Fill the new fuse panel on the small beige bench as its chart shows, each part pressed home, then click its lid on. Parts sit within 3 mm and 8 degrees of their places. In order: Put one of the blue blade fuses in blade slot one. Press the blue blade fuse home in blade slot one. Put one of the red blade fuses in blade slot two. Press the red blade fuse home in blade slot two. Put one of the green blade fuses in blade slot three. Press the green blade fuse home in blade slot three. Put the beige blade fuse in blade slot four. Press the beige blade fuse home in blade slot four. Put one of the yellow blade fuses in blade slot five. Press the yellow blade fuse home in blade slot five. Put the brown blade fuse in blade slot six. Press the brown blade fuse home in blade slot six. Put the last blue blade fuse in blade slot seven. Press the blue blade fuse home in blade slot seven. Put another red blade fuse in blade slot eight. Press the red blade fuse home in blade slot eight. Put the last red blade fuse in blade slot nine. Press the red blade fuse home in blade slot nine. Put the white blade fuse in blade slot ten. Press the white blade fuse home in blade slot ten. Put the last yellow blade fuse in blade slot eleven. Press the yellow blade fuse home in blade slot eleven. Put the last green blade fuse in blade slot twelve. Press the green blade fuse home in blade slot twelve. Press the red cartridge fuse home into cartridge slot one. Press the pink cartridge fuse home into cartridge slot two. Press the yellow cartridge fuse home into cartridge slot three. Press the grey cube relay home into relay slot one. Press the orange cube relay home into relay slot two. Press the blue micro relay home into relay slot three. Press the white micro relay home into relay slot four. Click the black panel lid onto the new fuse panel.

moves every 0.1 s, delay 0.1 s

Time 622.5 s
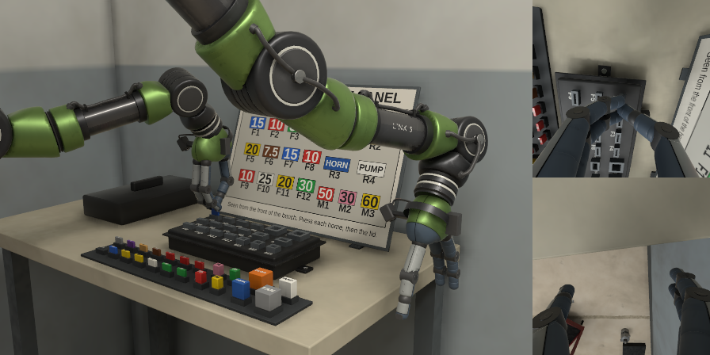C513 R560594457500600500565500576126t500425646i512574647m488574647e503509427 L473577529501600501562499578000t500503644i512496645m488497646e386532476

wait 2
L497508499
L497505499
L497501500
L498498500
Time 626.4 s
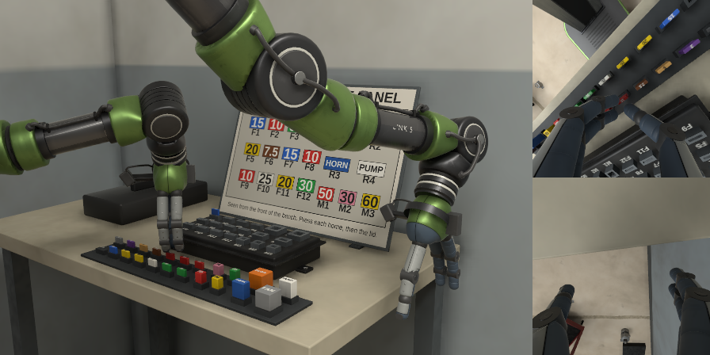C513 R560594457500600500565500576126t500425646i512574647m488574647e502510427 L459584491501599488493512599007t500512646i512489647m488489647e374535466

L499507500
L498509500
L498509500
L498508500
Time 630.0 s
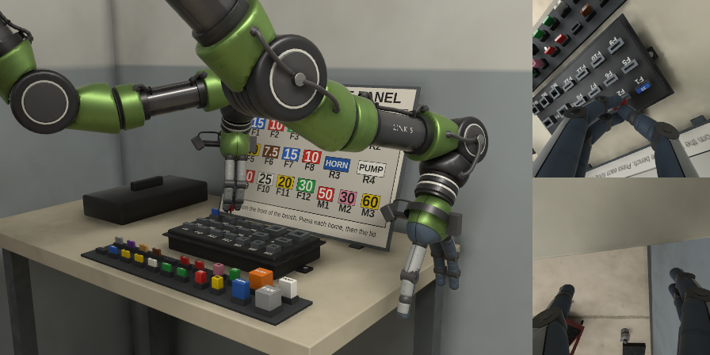C513 R561594457500600500565500576126t500425646i512574647m488574647e502510427 L482576525494597478481521596000t500503644i512493646m488500644e409521485

Lt500491496i500514494m500505498
Lt500492496i500513494m500504498
hold
hold
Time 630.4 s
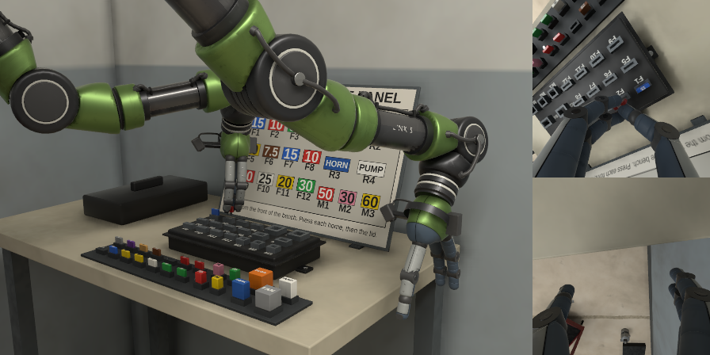C513 R561594457500600500565500576126t500425646i512574647m488574647e502510427 L482577525495597478481521596000t500505644i512492647m488499644e409521485

L497501500501500499500
L497502500
L497503500
L498502500
L498502500
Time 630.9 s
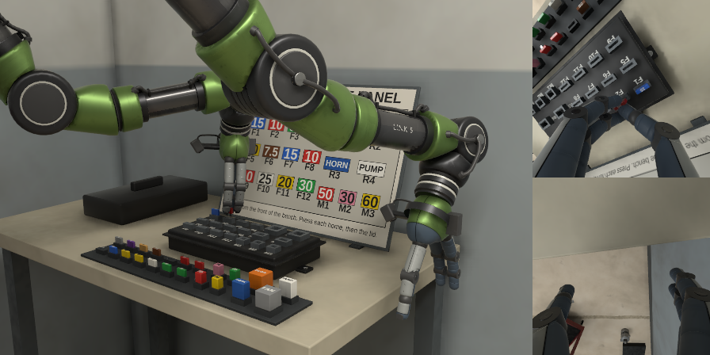C513 R561594457500600500565500576126t500425646i512574647m488574647e502510427 L482577525495598479481520596000t500505644i512492647m488499644e409521484

L498502500
L498504499
L498506499
L498507499t500490495i500514493m500506497
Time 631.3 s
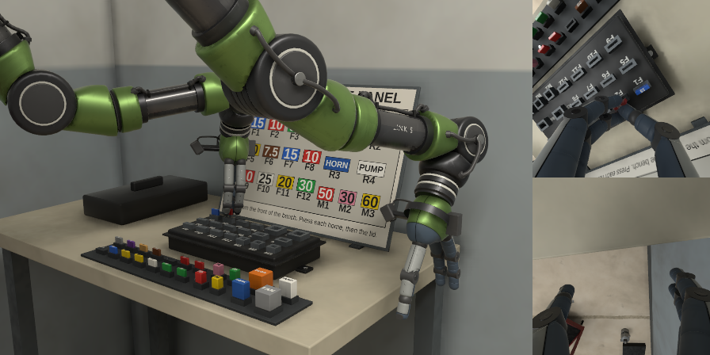C513 R561594457500600500565500576126t500425646i512574647m488574647e502510427 L482578525495598479481520596000t500505644i512493646m488499644e409521484

L497507500t500487494i500516492m500508496
L497508500t500485492i500518491m500510495
L497508499t500482490i500521489m500512493
L497509499t500480489i500523488m500514492
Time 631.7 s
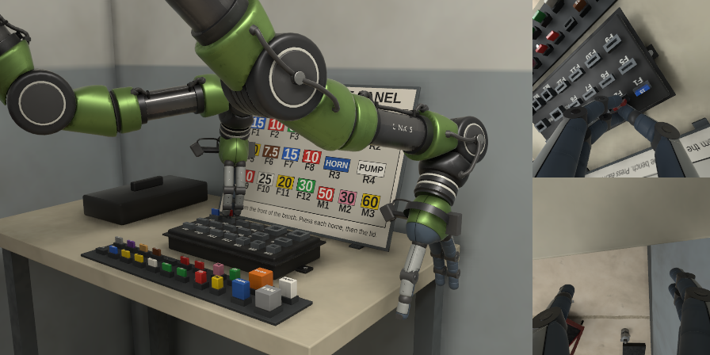C513 R560594457500600500565500576126t500425646i512574647m488574647e502510427 L482579525495598479481520596000t500503643i512493646m488499644e409521484

Lt500479487i500525486m500516491
L497509499t500479488
hold
L497509499t500478486i500522489
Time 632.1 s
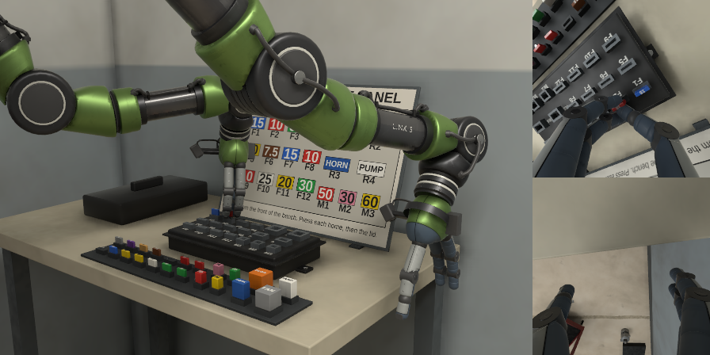C513 R560594457500600500565500576126t500425646i512574647m488574647e502510427 L482580525495598479481520596000t500502642i512492646m488500643e409521485

hold
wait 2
L498504498
L498500498
L498499498
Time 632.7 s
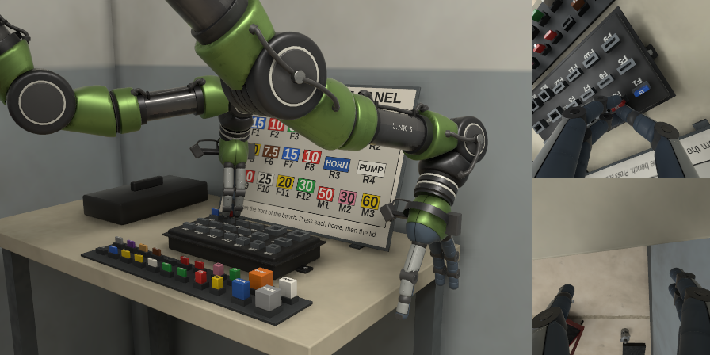C513 R560594457500600500565500576126t500425646i512574647m488574647e502510427 L482580525495598479481520596000t500501642i512492646m488500643e409521485

hold
L499500499
hold
hold
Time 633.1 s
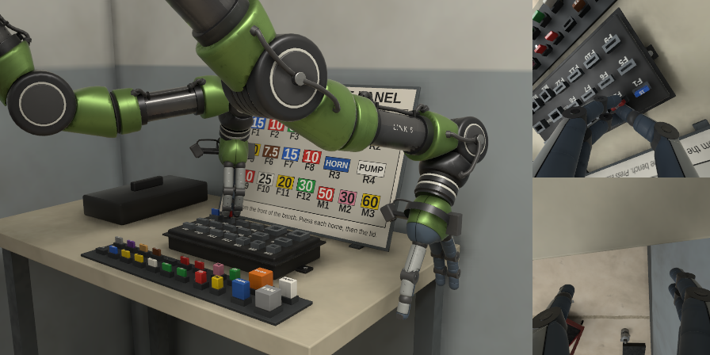C513 R561594457500600500565500576126t500425646i512574647m488574647e502510427 L482579525495598479481520596000t500502642i512492646m488500643e408522484

hold
hold
Lt500489494i500512495m500508496
Lt500501500i500501500m500501500
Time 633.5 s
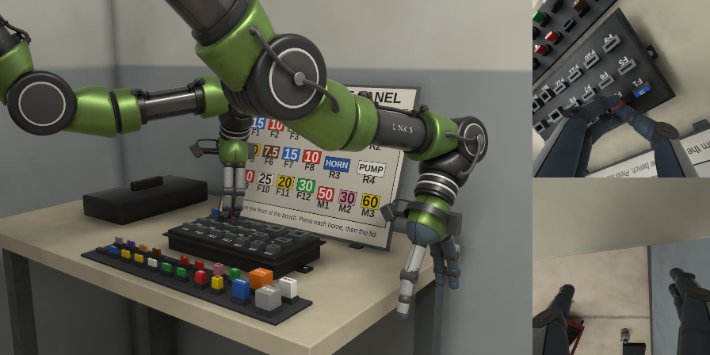C513 R560594457500600500565500576126t500425646i512574647m488574647e502510427 L482579525495598479481520596000t500502642i512491646m488500644e408522484

Lt500501500i500499500m500499500
Lt500502500i500497500m500498500
Lt500503500i500496500m500497500
Lt500505501i500496500m500493501
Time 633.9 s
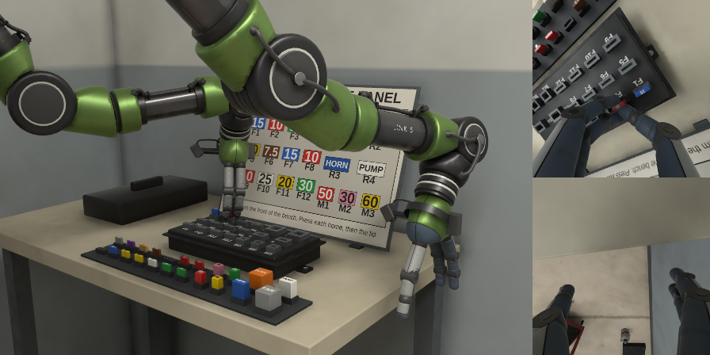C513 R561594457500600500565500576126t500425646i512574647m488574647e502510427 L482580525495598479481520596000t500504643i512488647m488497644e408522484

Lt500507502i500496500m500492502
Lt500508502m500491502
Lt500510503i500500499
Li500501500m500496501
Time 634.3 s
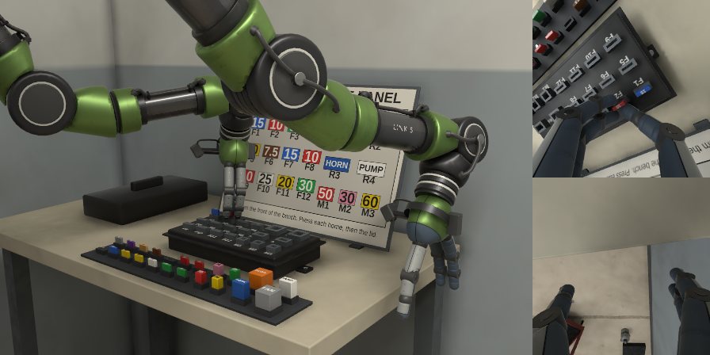C513 R561594457500600500565500576126t500425646i512574647m488574647e502510427 L482580525495598479481520596006t500510644i512485647m488490646e408522484

L498497500t500503502
L498494500i500501500
L499491499501503499500t500499500
L499490499502508498500
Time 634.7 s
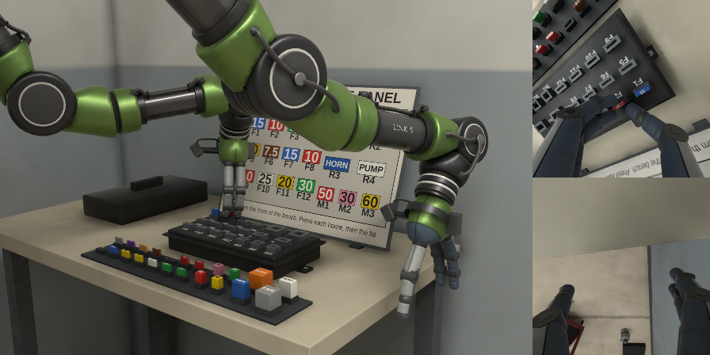C513 R561594457500600500565500576126t500425646i512574647m488574647e502510427 L482578525495598479482520596011t500515646i512486647m488487646e408522484

L498491499503514497500
L498494499504518497500
L497495499504520497500
L497497498505522497500
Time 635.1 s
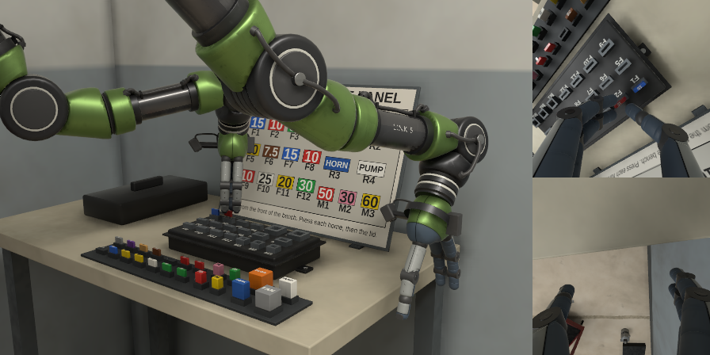C513 R561594457500600500565500576126t500425646i512574647m488574647e502510427 L482576525495599484500516599010t500514645i512486647m488487646e405524482

L497497498505523496500
L498497497505524496500
L498497498505523496500
L497497498505523496500
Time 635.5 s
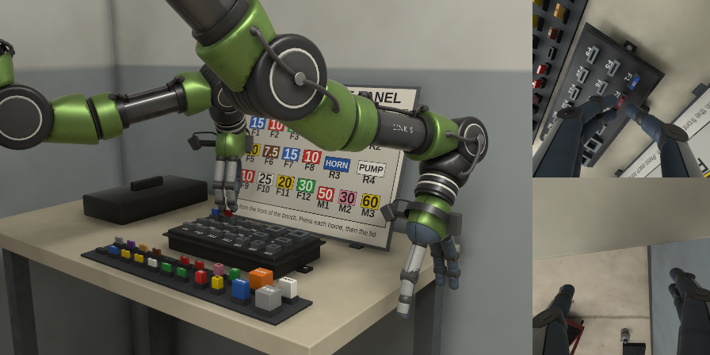C513 R561594457500600500565500576126t500425646i512574647m488574647e502510427 L481575524495599490524511596010t500514645i512486647m488487646e401526480

L497497498505523496500
L496497498505522496500
L497497498504521496500
L497497499504519497500
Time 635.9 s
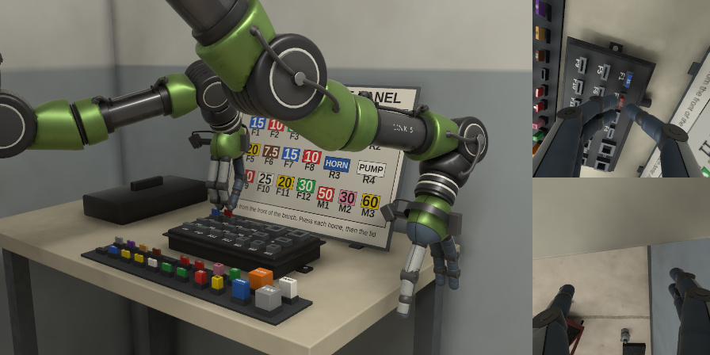C513 R561594457500600500565500576126t500425646i512574647m488574647e502510427 L481574524498600498551503586010t500514645i512486647m488487646e393530477

L497498499503515497500
L498498499502509498500
hold
hold
